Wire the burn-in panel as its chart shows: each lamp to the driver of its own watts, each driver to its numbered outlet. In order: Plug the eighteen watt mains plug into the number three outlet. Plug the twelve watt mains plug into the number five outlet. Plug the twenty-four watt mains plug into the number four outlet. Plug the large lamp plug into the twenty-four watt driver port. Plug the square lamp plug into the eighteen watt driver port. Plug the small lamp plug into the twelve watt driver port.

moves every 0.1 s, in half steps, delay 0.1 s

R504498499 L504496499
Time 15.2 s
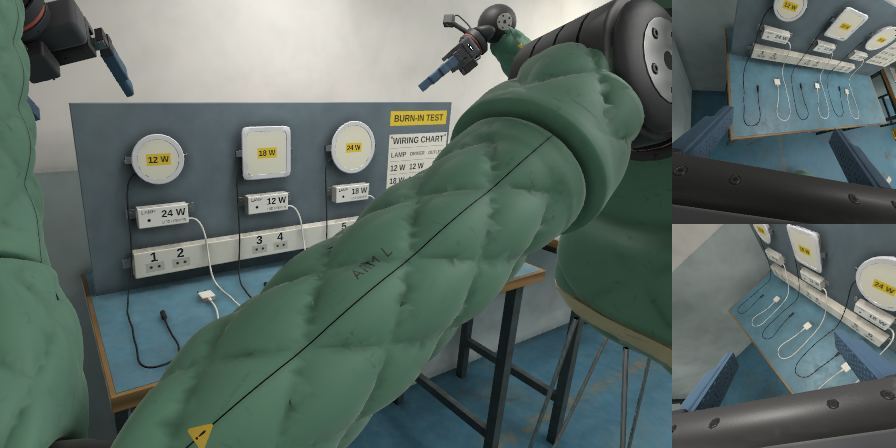C517 R555502548425566489500516599110e681558551 L417509410503566575594473520110e469556291

hold
L503500501
L501504502
L501508504501498497500e496502508
L500512507499496496500e495506511
L498516511499496496500e495506511
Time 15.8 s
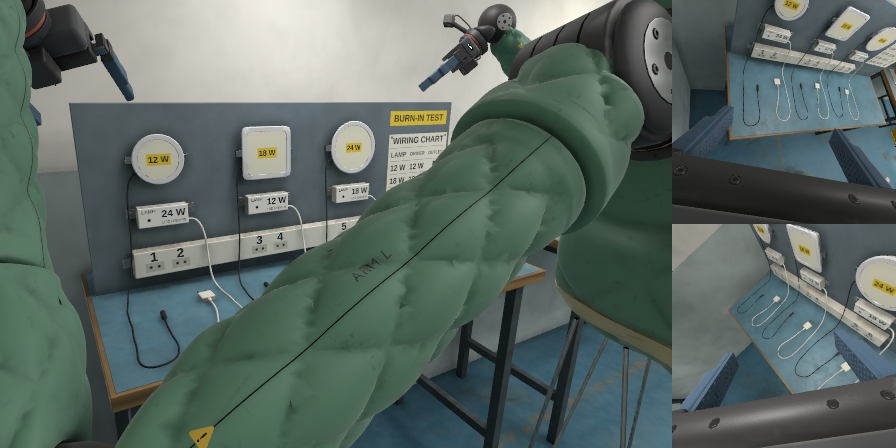C517 R555502548426566489500516599110e681558551 L417511411504566575594471521110e469558292

L498522516500496493500e495508513
L498526518500496493500e495512518
L499530523499496491500e496516519
L498534526499494491500e495516521
L499540530498494489500e494520523
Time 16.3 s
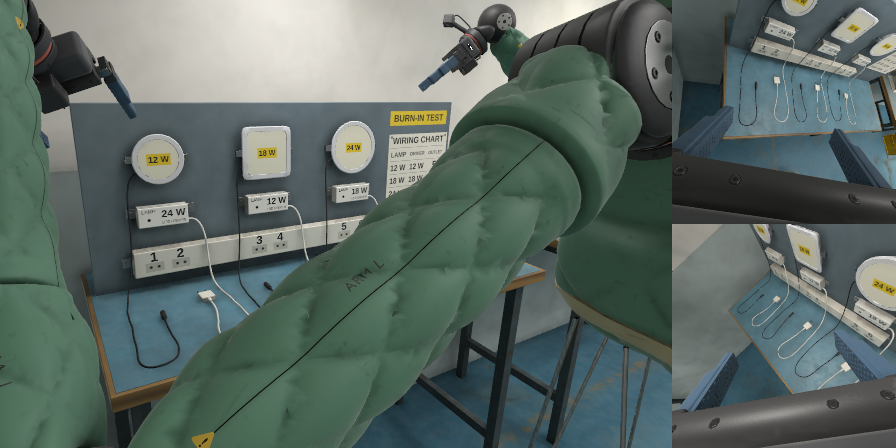C517 R555502548426566489500516599110e681558551 L415520417506567574590465525110e469563296

L500544532498494489500e495522528
L501546538498494489500e496524529
L503550544498494487500e496526534
L505550547498494487500e494526538
L510556554497494488500e495528542
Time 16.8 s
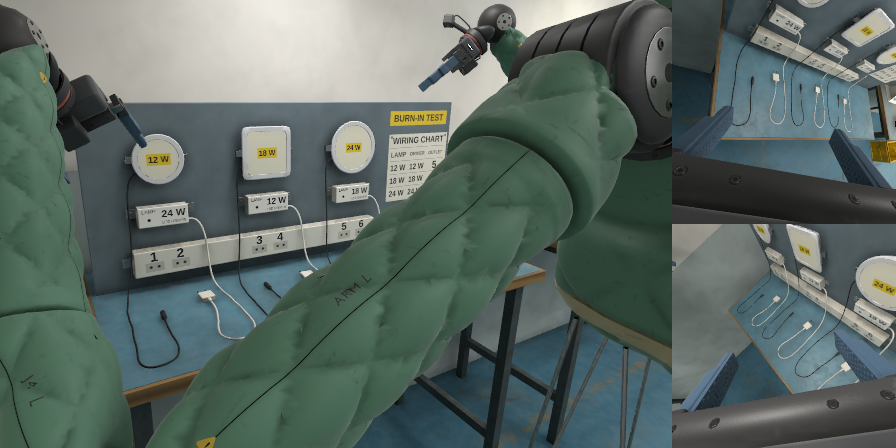C517 R555502548426566489500516599110e681558551 L415534428510567573584455531110e469570304

L512560560495494486500e493530546
L516558566495494486500e492530552
L519560571495494486500e492532556
R503496498 L524558575497494488500e493530561
L532558582495496489500e492530563
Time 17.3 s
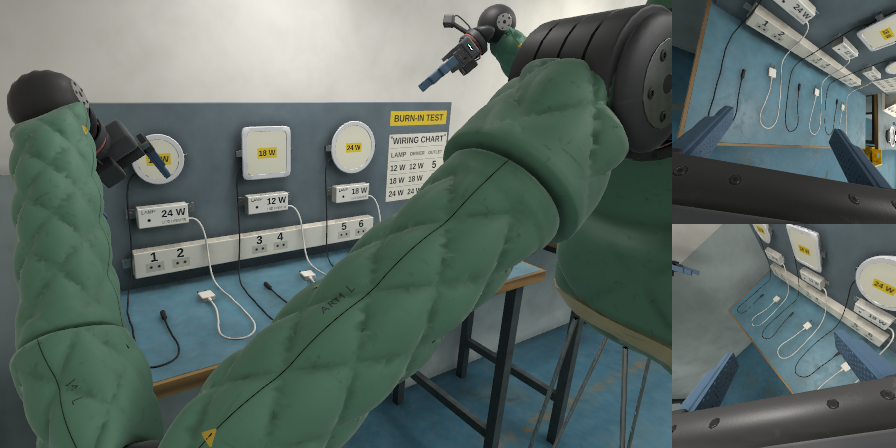C517 R555502548426566489500516599110e681558551 L418551447515569571575446537110e468580317

L537556586494496487500e491528569
L542554590494496487500e492528573
L548552596493498490500e492526578
L556550600493498490500e493524582
L564548604493498490500e493522587
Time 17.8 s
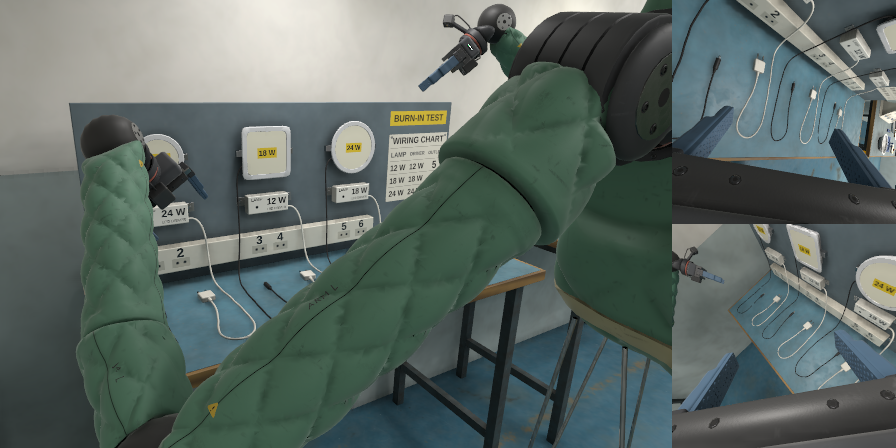C517 R555502548426566489500516599110e681558551 L430567473521572566568440543110e467587336

L566542605493500493500
L572538606492500496500
L579534606492500496500e496512594
L589532609492502496500e495508600
L589528606492502498500e495504600
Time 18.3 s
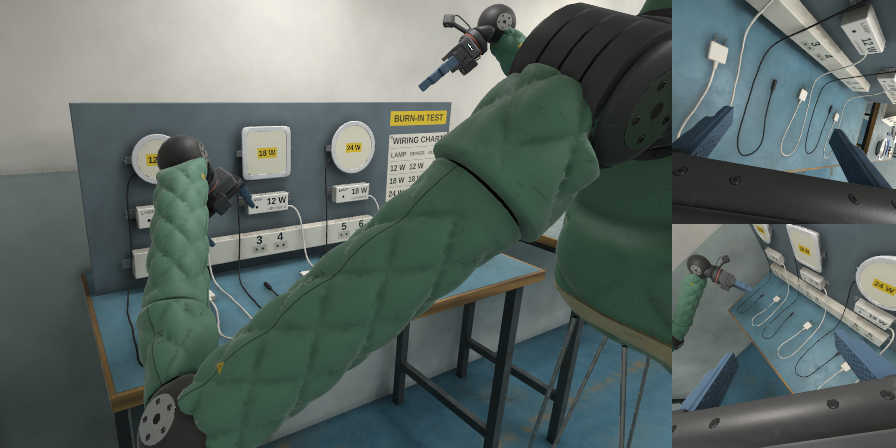C517 R555502548426566489500516599110e681558551 L450579503526575560564440547110e465590359

L593524606491502501500e496500602
L597518601493502504500e498494600
L600516597493502504500e500490599
L602514593495502506500e501488601
L600510587494502509500e501482601
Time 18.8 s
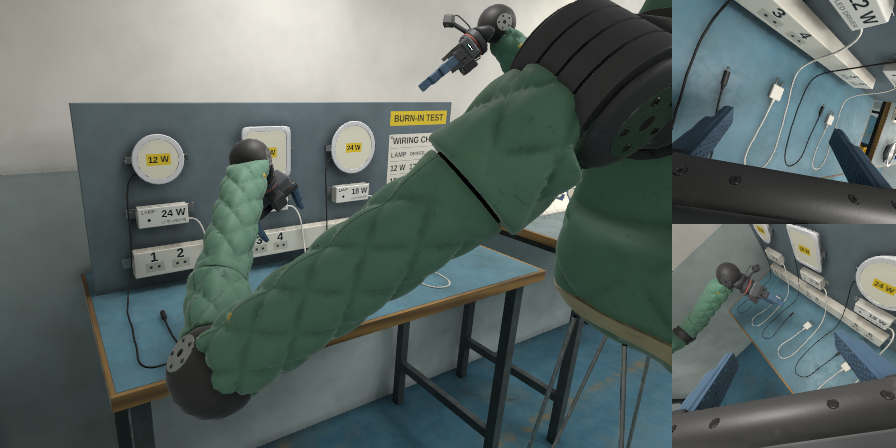C517 R555502548426566489500516599110e681558551 L476586531524581554567446551110e464588384

L601508581494502509500e502478600
L599506575495502511500e503474597
L595506569496502512500e505470593
L594504564497504514500e507466592
L591504559498504516500e507464589
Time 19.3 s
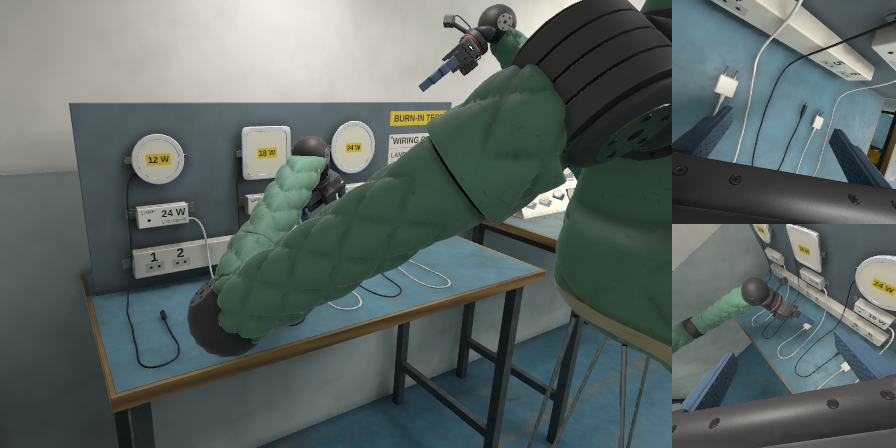C517 R555502548425566489500516599110e681557552 L502589552516586549574456551110e464580408

L586506553498502516500e508462586
L583506548501502516500e508458584
L574504542501502516500e510456578
L569504538501502516500e513456576
L561504533502502518500e513456569
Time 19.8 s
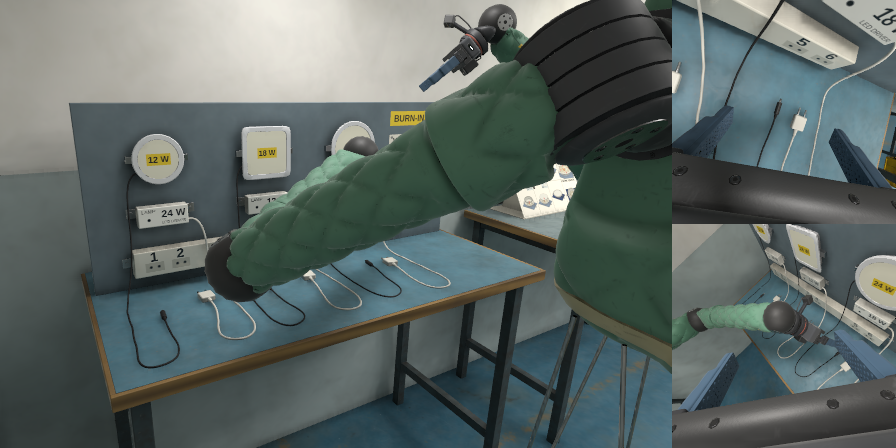C517 R555502548425566489500516599110e681558552 L523591565504587549581469550110e465569428

L556504530502502518500e512454567
L550504527504502517500e511452563
L543504524504502517500e512454557
L538504520505502518500e515456555
L533504516504502517500e514458549
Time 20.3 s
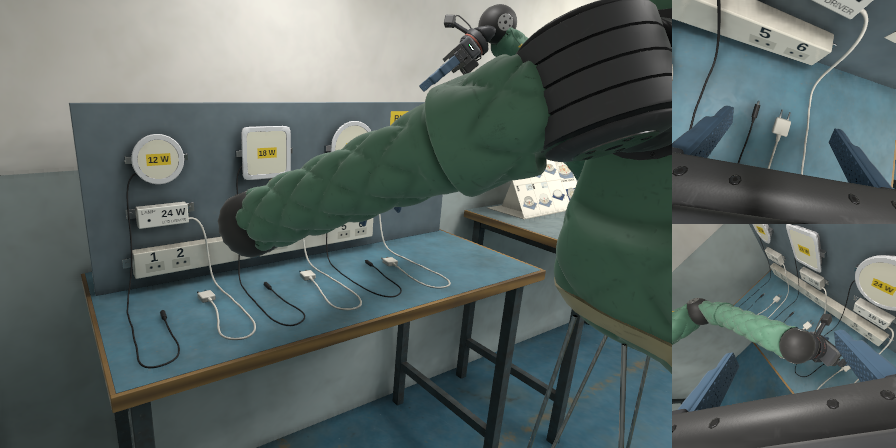C517 R555502548425566489500516599110e681558552 L537594573490585552586481548110e468556443

L527504515506502515500e514460546
L522502514506502515500e514462541
L518502512505502514500e514462539
L514500510503502512500e514466534
L510500508505502511500e513472530
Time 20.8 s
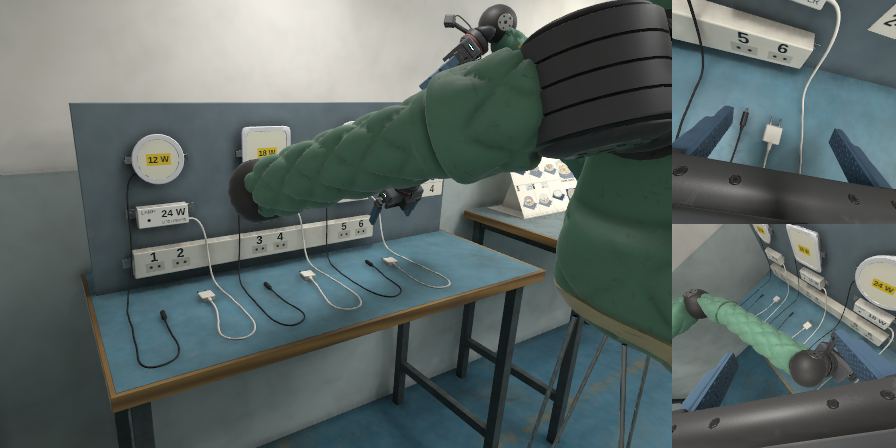C517 R555502548425566489500516599110e680558552 L542595578479581555589492546110e470544453

L507500507505502511500e514476527
L506498508504500509500e515476526
L503500505503500508500e513478523
L502498503503502508500e511482519
L503498501503502508500
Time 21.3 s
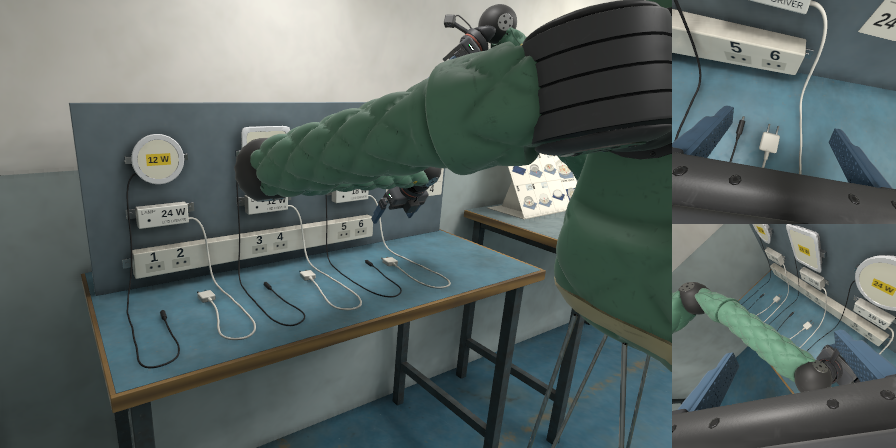C517 R555502548425566489500516599110e680558552 L544596580473576559590498544110e471537458

L503498501503500505500e509490513
L501498502502500503500
hold
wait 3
L499496496
L498494494
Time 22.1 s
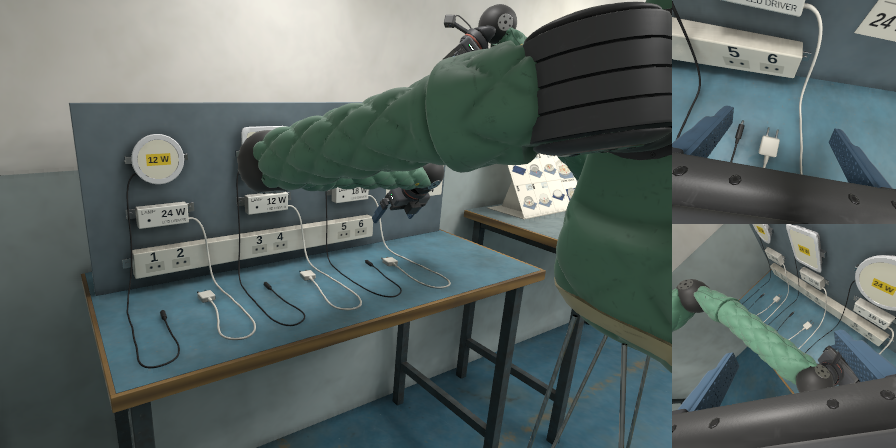C517 R555502548425566489500516599110e680558552 L544596581471575560590500544110e472535460

hold
hold
hold
L502538492500500500460
L501578487500500500460e515542497
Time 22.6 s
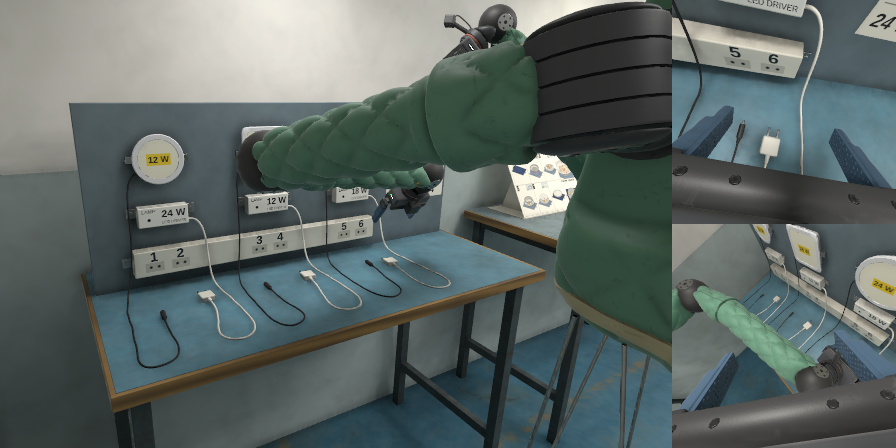C517 R555502548425566489500516599110e680558552 L544599580471575560590500544109e472537459

L499598484500502500460
L498594487503502501460
L499588488500500500477
L500568493500500500500e522538500
L501546494e517524503
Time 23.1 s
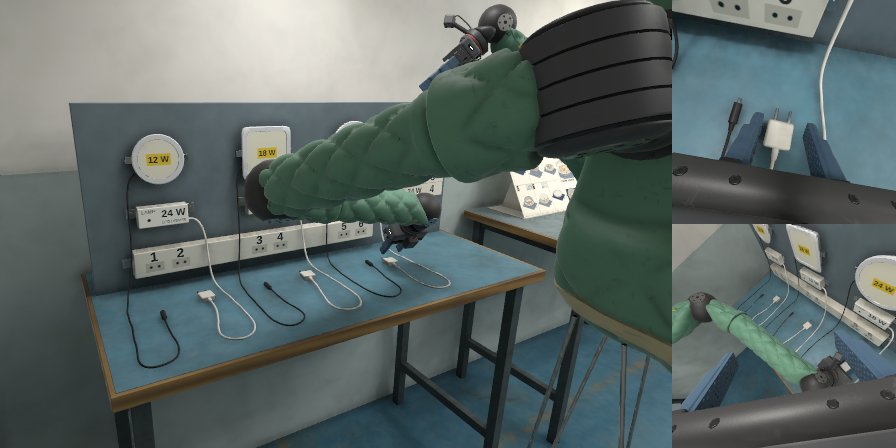C517 R555502548425566489500516599110e680557552 L544623578471575560590500544046e476549457

L499534496
L501516497
hold
hold
L498496497500500500460
L498496497500500500460
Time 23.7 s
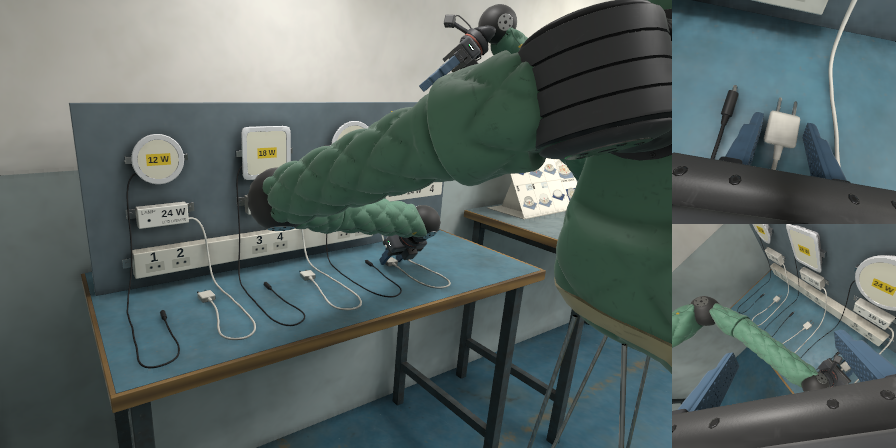C517 R555502548425566489500516599110e680558552 L544628578471575560590500544046e477551456

L499496498500500500460
L501498497500500500462
L501490497
L499458496
L496420498500498500500e488466508
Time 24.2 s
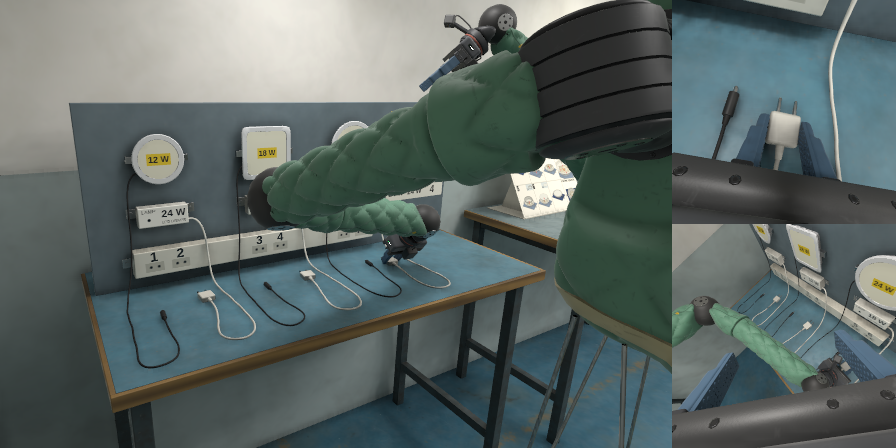C517 R555502548425566489500516599110e680558552 L544625578471575560590500543034e476550456

L492398496500496500500e484452508
L486392493500496500500e482450505
L477390491e476448500
L469396487500496500500e471448493
L453400484
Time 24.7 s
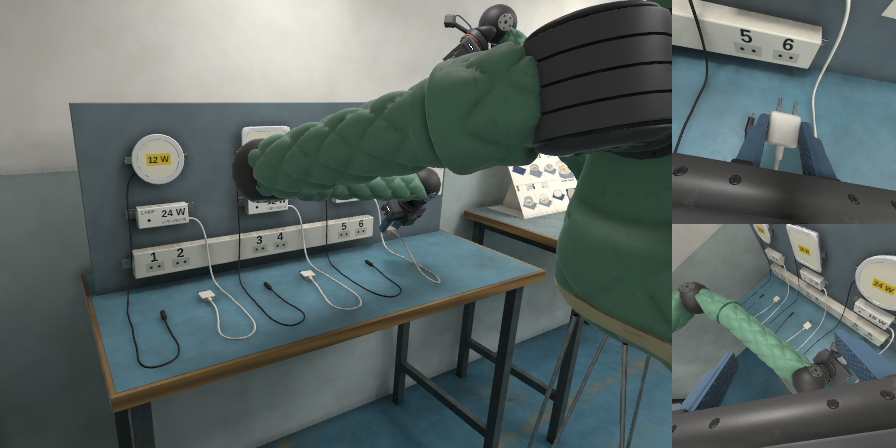C517 R555502548425566489500516599110e680558552 L539597576469574559589500546034e468535455

L440414480500496500500
L423432472500496500500
L412448466500496500500e450468447
L403460460e448474438
L403470457500498500500e453484435
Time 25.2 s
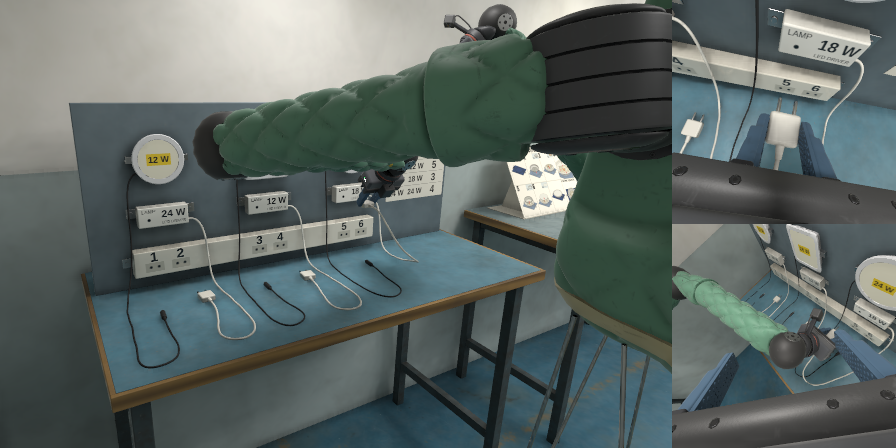C517 R555502548425566489500516599110e680558552 L518581569467574558587500549034e454525442

L403480453500496500500e455488429
L405488449e456486428
L405494446500498500500e458490424
L405498446500498500500e463498421
L405506446500498500500e468498425
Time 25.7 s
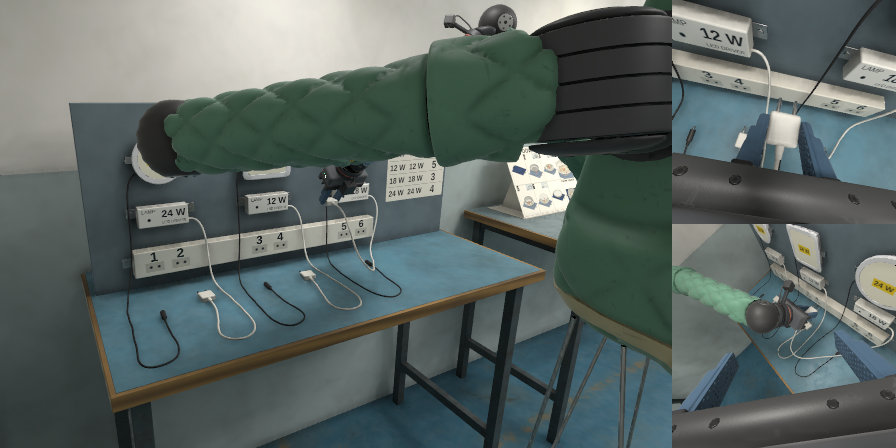C517 R555502548425566489500516599110e681558552 L492578555466574558586500551034e441521419

L410516445500498500500e473500429
L411530447e478506432
L417542452500498500500
L434566463
L450582473
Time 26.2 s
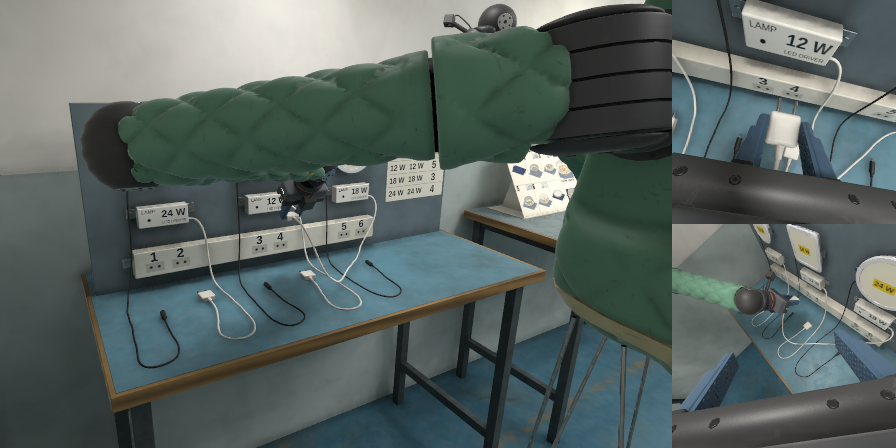C517 R555502548425566489500516599110e681558552 L469589543465575557585500552034e435523399

L460592484e507540493
L468596495e511540509
L471584517e516540528
L470566535e519536543
L473534542e518520548
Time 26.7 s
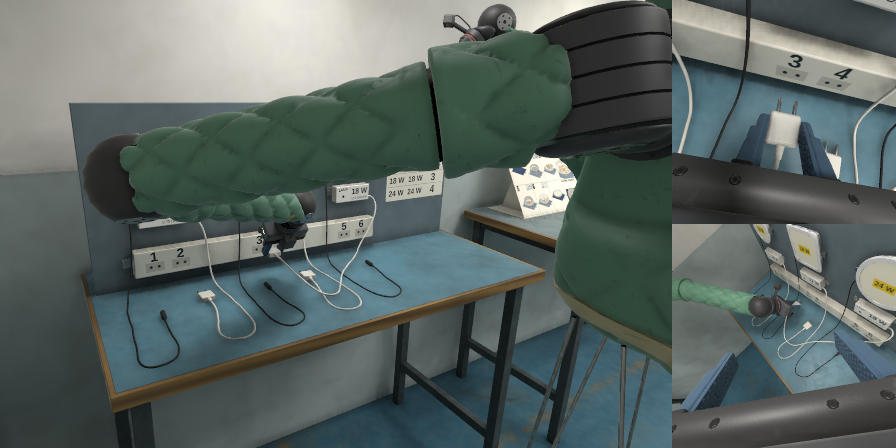C517 R555502548426566489500516599110e681558552 L459613545465575557585500552034e437532400

L477510537
L489494522
hold
hold
hold
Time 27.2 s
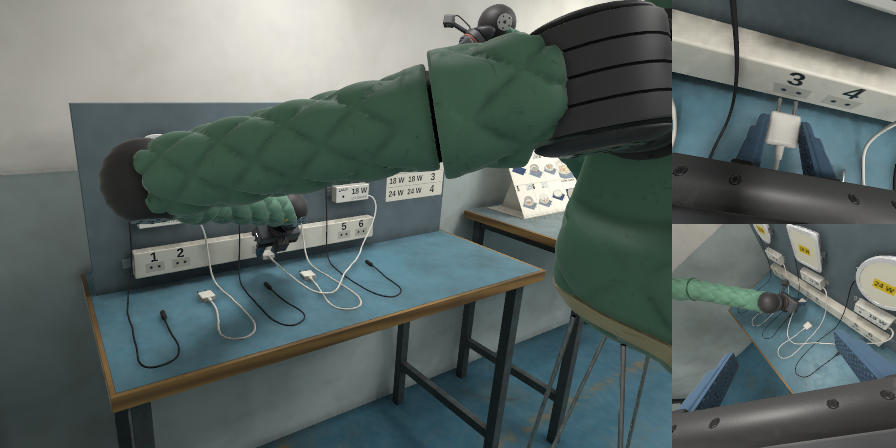C517 R555502548425566489500516599110e681558552 L456614550465574557585500552034e439533404

hold
hold
L503498501
L504498502
hold
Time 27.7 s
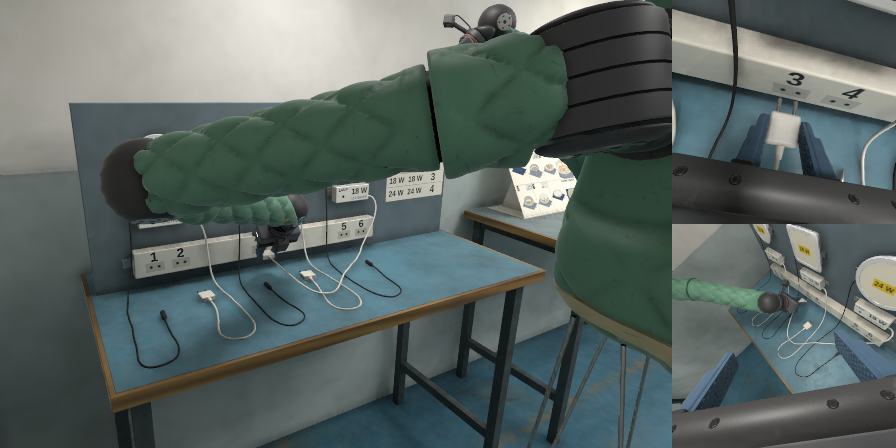C517 R555502548425566489500516599110e681558552 L456615551465575557585500552034e439533404

L504496499
hold
hold
L497496502
L492496510
L490496514
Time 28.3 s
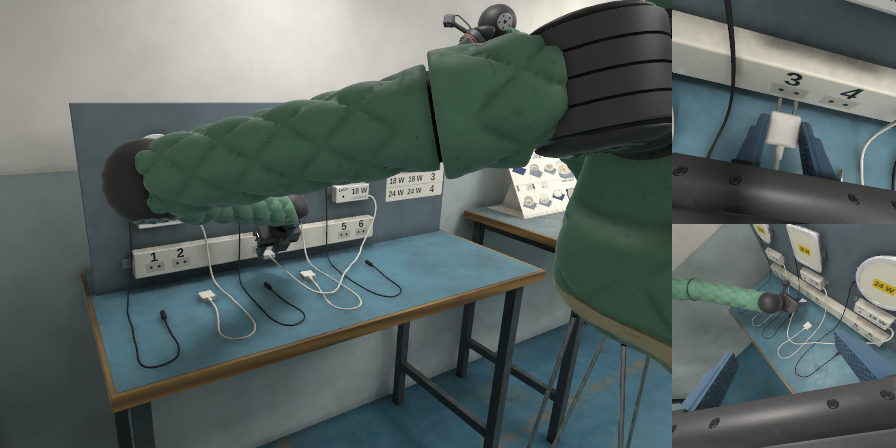C517 R555502548425566489500516599110e681558552 L455615551465575557585500552034e439533405

L491496516
L491496516
L489498520
L487498523
L485498525e512500535
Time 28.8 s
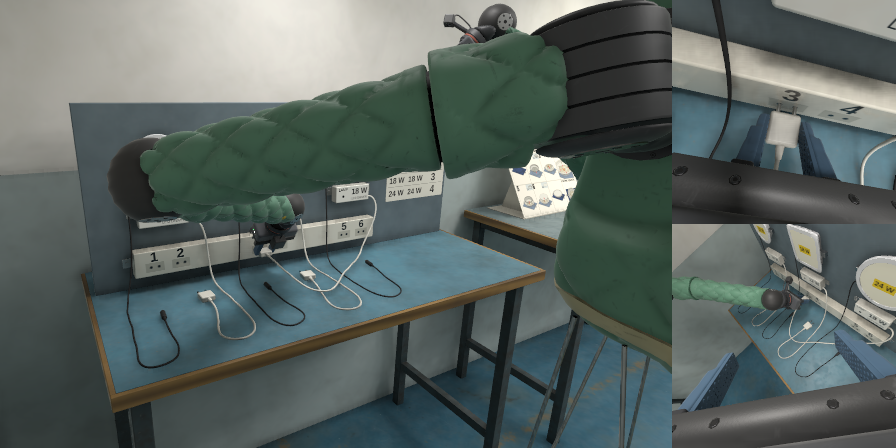C517 R555501548425566489500516599110e681558551 L453614556465575557585500552034e440533408

L486498522
hold
L498498504
L503498493
L504498492
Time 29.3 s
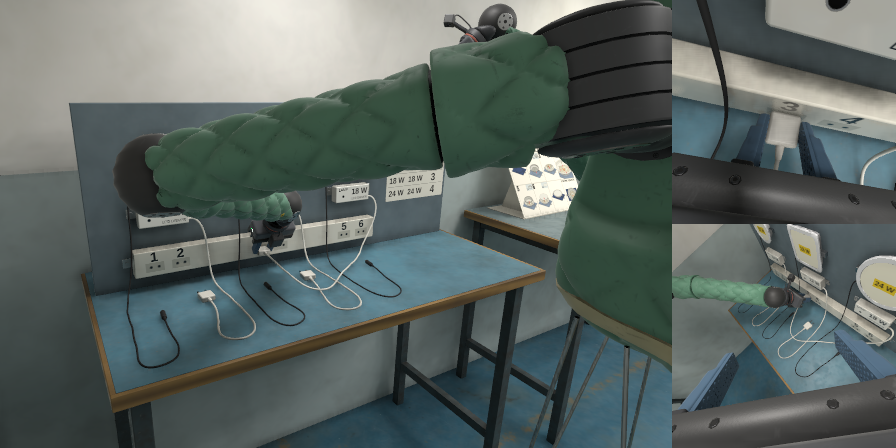C517 R555502548425566489500516599110e681558551 L452614557465575556585500552034e440533409

hold
hold
hold
L504498495500500500516
hold
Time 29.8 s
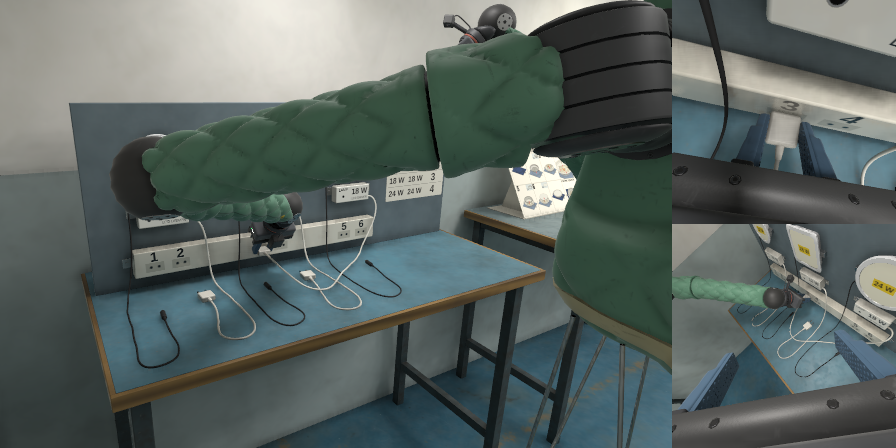C517 R555502548425566489500516599110e681558552 L452614557465574557585500552034e440533408

hold
hold
L505492494
L516476482
L529458468
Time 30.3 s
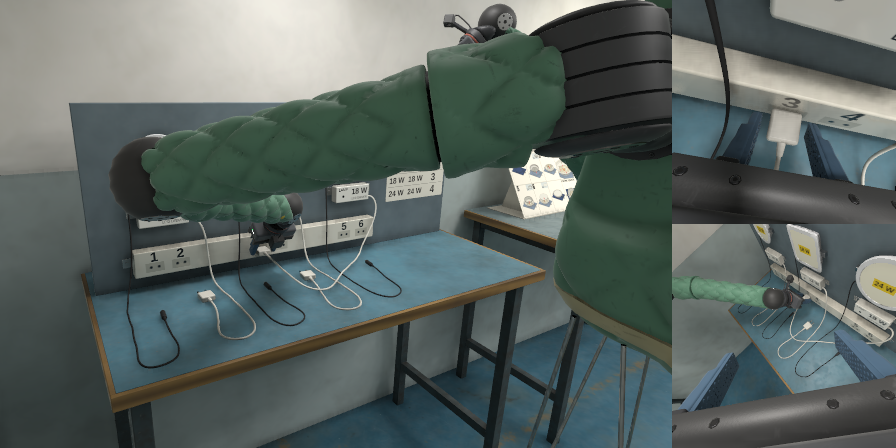C517 R555502548425566489500516599110e681558552 L453614555465574557585500552050e439532407

L544446458500502500500e490480485
L557448456e491480487
L570466464498504501500e499498498
L581488477498508501500e506506515
L588512494500510500500
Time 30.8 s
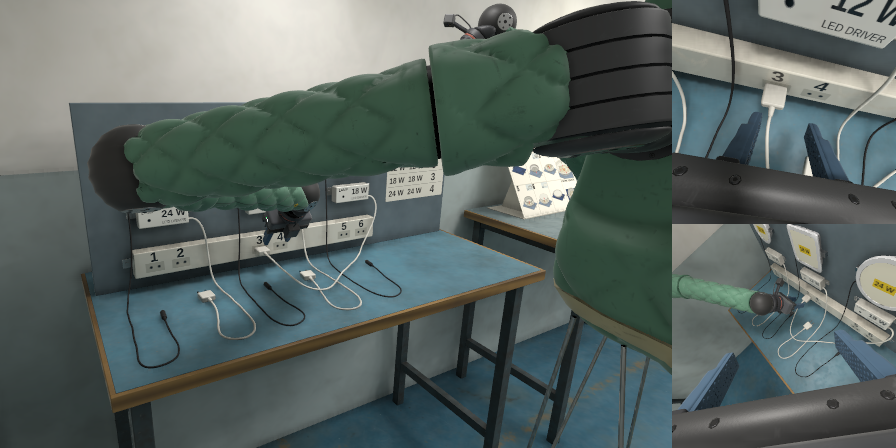C517 R555501548425566489500516599110e681558552 L468603545466574558587500550050e437529402

L579528507500510500500
L568536512499510498500
L553530510500508500500e519522538
L529516504
hold
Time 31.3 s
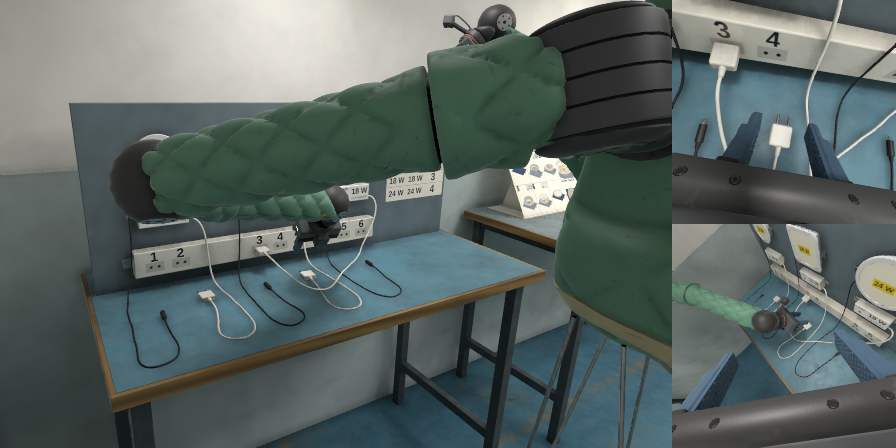C517 R555502548425566489500516599110e681558552 L485611547471574560590500543050e441534409

hold
hold
hold
hold
hold
L499498498
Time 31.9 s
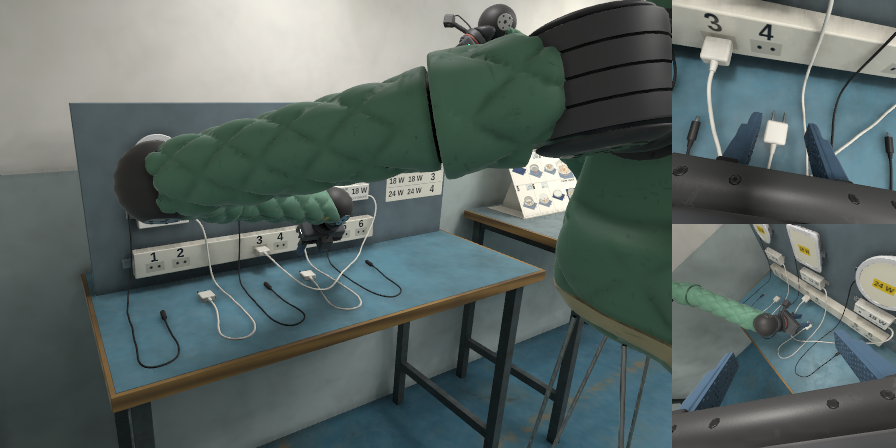C517 R555502548425566489500516599110e681558551 L485611548471574560590500543050e441534409

hold
hold
hold
L499530503499500498496
L495562506
L496564505e517534518
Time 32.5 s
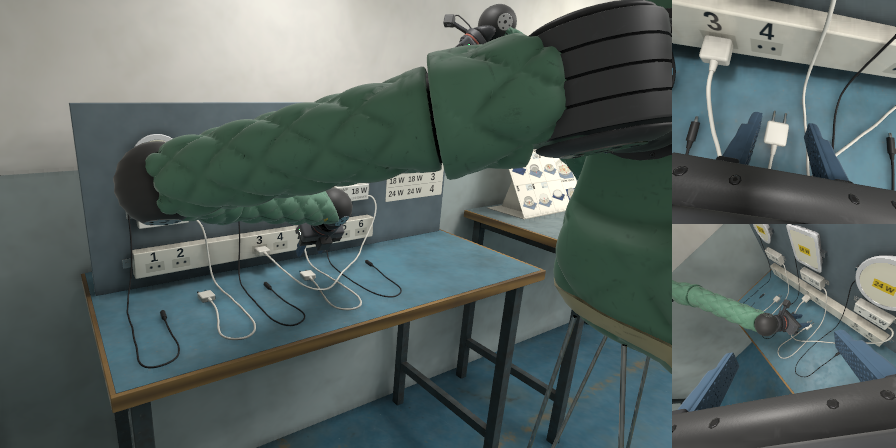C517 R555502548425566489500516599110e681558552 L485616548472575560590500543049e442538410

L498552501e516528516
L502538499e513524513
L503528498e511520512
L501514497
hold
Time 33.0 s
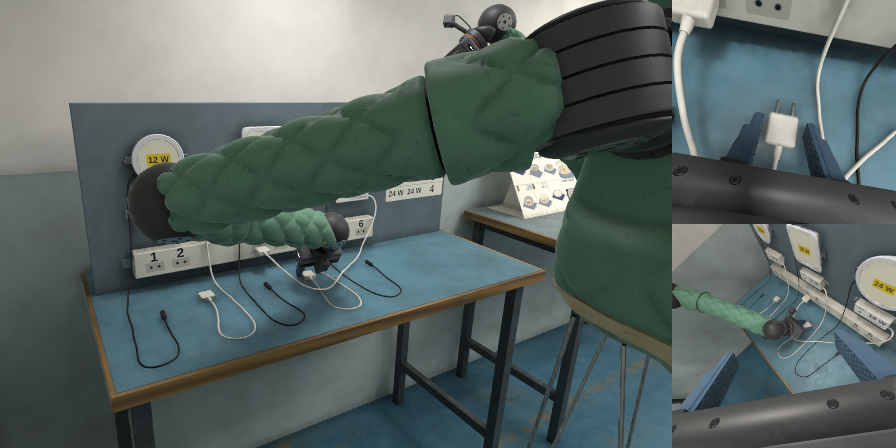C517 R555502548425566489500516599110e681558552 L484628549472575560590500543046e444543411

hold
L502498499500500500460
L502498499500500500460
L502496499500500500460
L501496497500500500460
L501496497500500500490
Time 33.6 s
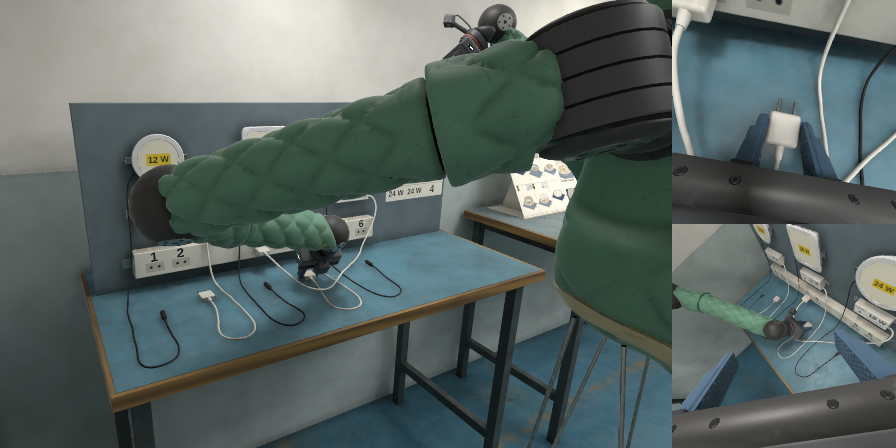C517 R555502548425566489500516599110e681558552 L484628549472575560590500543034e444543411

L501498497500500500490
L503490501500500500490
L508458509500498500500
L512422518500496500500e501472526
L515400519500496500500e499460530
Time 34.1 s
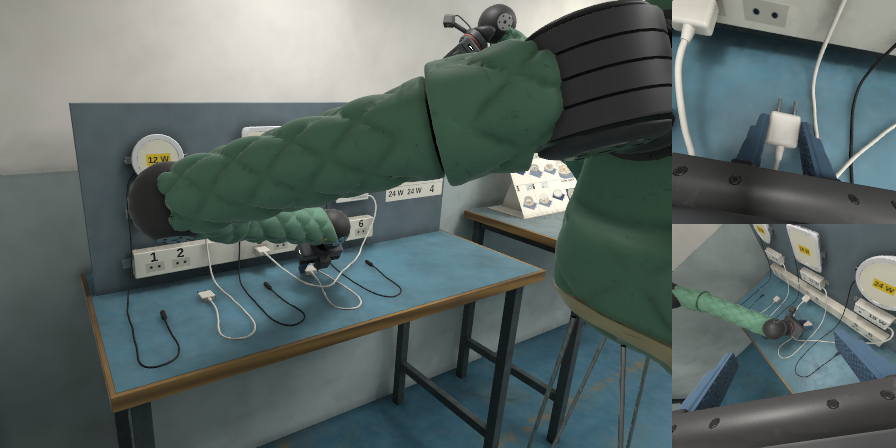C517 R555502548425566489500516599110e681558552 L485620551471575560590500544034e443540412

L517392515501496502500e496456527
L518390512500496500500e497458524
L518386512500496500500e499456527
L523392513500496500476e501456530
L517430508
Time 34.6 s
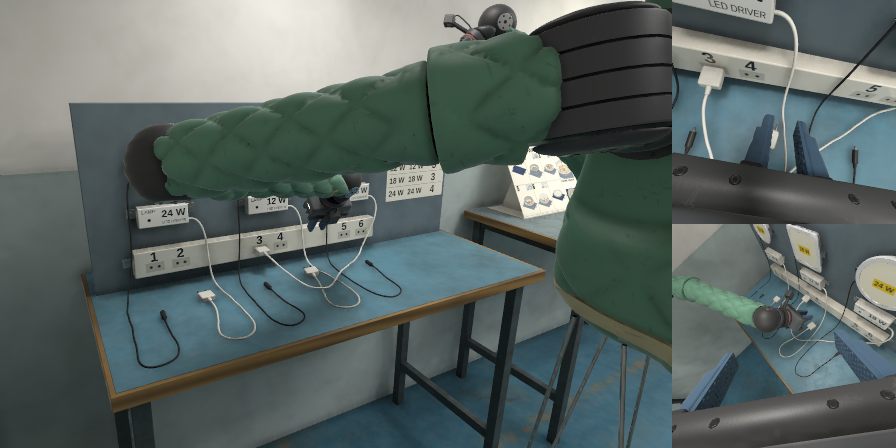C517 R555502548425566489500516599110e681558551 L490591555469575559588500547024e442527417

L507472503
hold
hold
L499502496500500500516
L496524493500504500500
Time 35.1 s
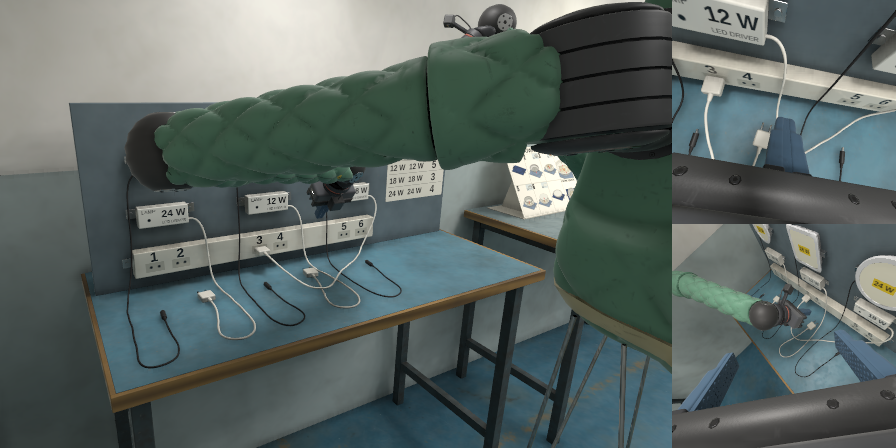C517 R555502548425566489500516599110e681558551 L491588556469575558588500548004e442525418

L490552490500506500533
L485572486500508500500e504536488
R501498497 L483578485501510502514e504534488
L484572487501508502500e504530492
L489554491502506499500
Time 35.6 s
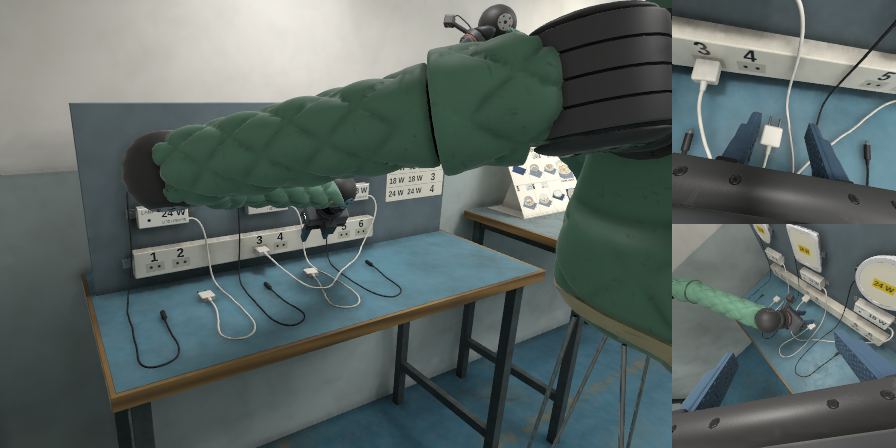C517 R555502548425566489500516599110e681558551 L487607553472575561591500541050e442533413

L497532492500504500500
L499506496500502500500
hold
L502496499
hold
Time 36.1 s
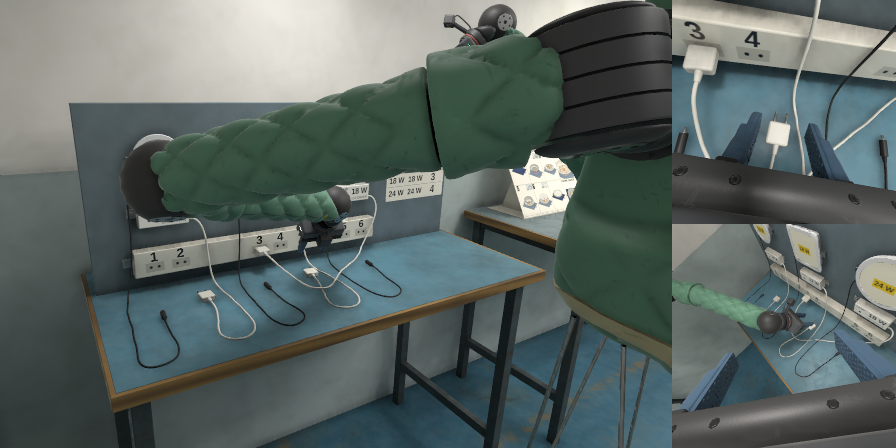C517 R555502548425566489500516599110e681558552 L486611552474575561592500539050e442534412

hold
L503530491500500500496
L504560485e514536507
L504566488e516536509
L502548496501500502500e515530512
L502540496e513526513
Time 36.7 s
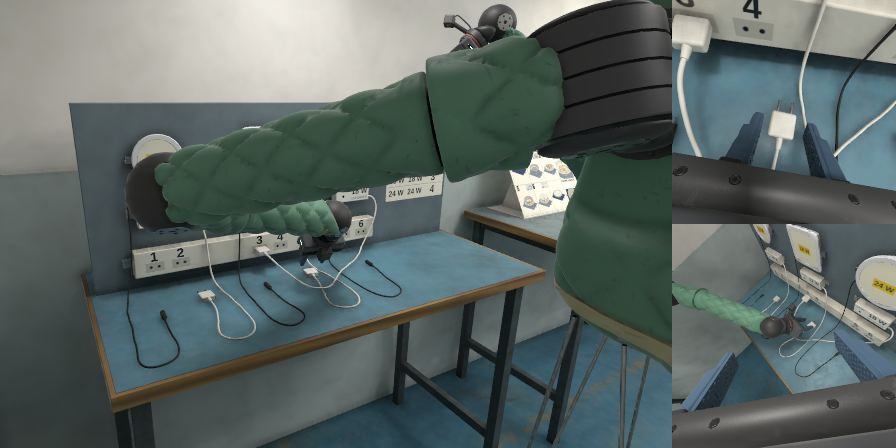C517 R555502548425566489500516599110e681558551 L487622551474575561592500539046e444541412

L502526499
L498514511
L495508521
L497502517
hold
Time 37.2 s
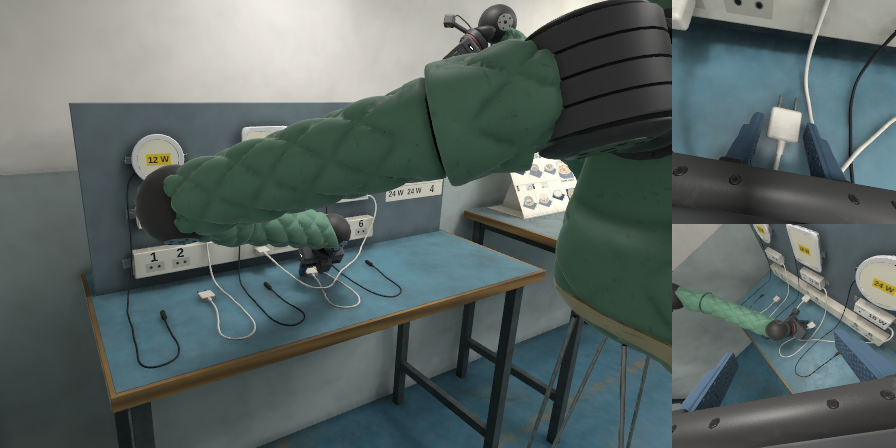C517 R555502548425566489500516599110e681558551 L486629553474575561592500539046e446544414

hold
L501494497500500500460
L501496497500500500460
L501496497500500500460
hold
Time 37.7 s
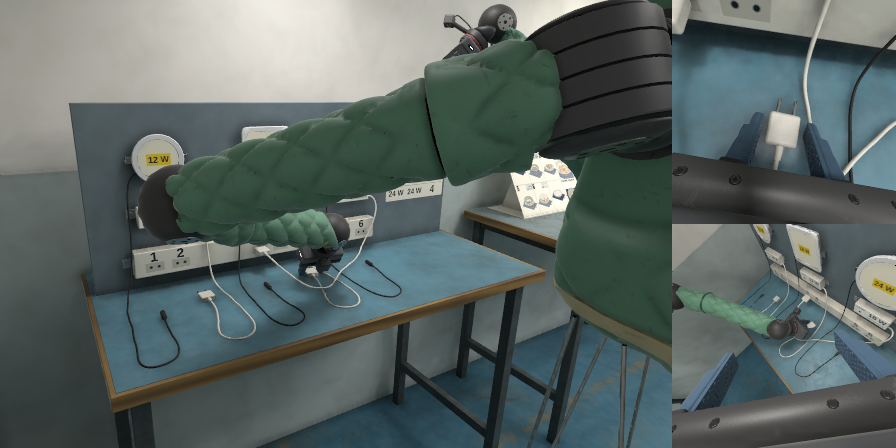C517 R555502548425566489500516599110e681558551 L486629554474575561592500539036e446544414

L500496500500500500490
L500498500500500500490
L503492498500500500490
L512460499500498500500e501486516
L519422504501494502500e499470523
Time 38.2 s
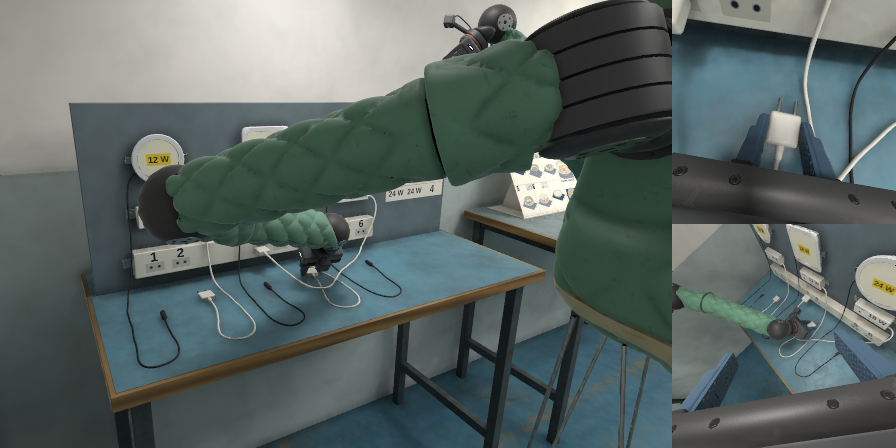C517 R555502548425566489500516599110e681558551 L486627554474575561592500540034e445542415

L523400506500494500500e497462524
L524392508500494500500e497460524
L520394508500494500500e498458526
L521392510500496500500e500462524
L522392511500496500500e503462529
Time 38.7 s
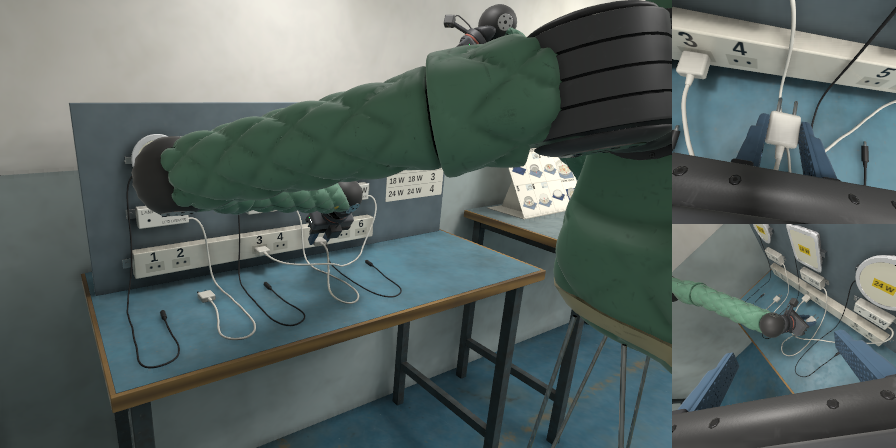C517 R555502548425566489500516599110e681558551 L492601556470574560590500545034e443530418

L526392514500496500500e507456539
L534398518500496500500e513458547
L543398524500494500500
L553412529500494500500
L564420537500494500500
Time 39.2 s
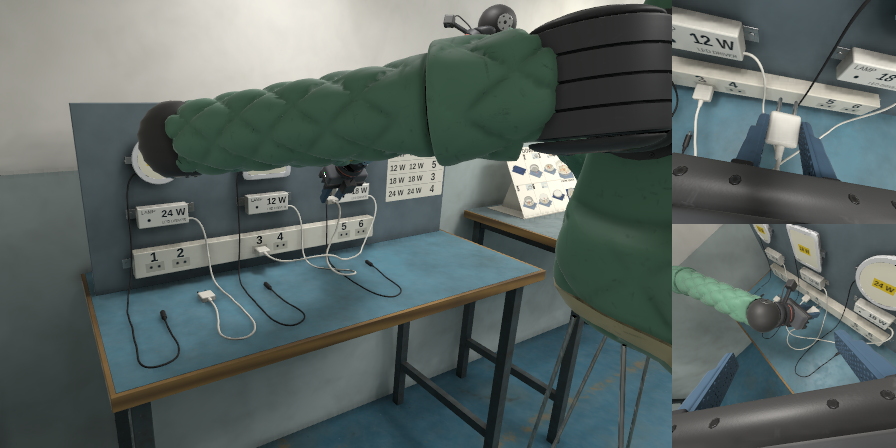C517 R555502548425566489500516599110e681558551 L501573562468574559588500548034e445519429

L576434545e547478587
L581456549500496500500e553484589
L589478553500496500500e564498594
L589500556e572516592
L589518556e576524586
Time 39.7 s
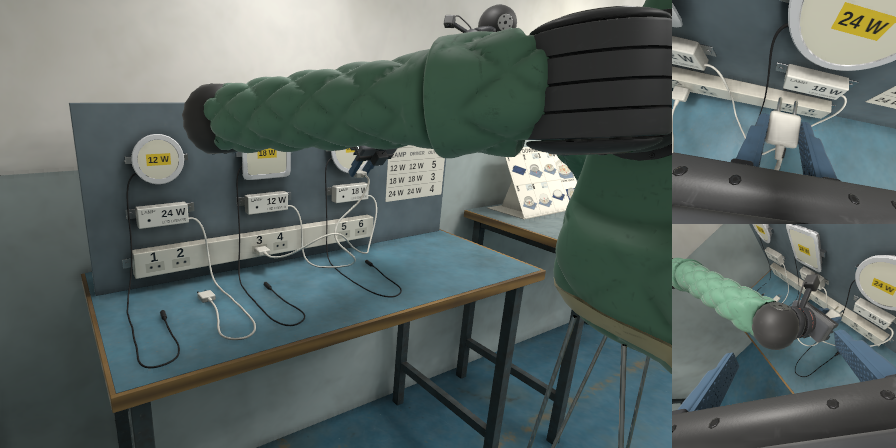C517 R555502548425566489500516599110e681558551 L522562575465575557586500552034e460516452

L585534554e576528579
L575550550e573538569
L569562548e572544560
L555572538e567550549
L543584531e559554537
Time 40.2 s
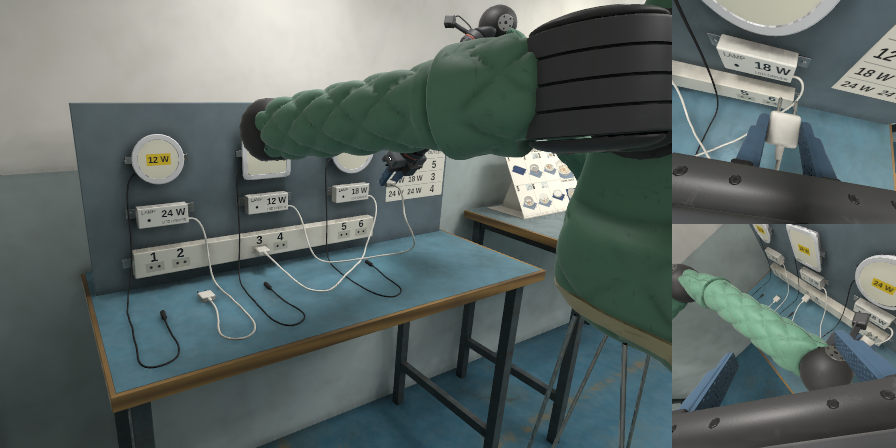C517 R555502548425566489500516599110e680557552 L543575591465575557585500552034e477524468

L523598523e547556523
L506602513
L491606504
L478604493
L457586476
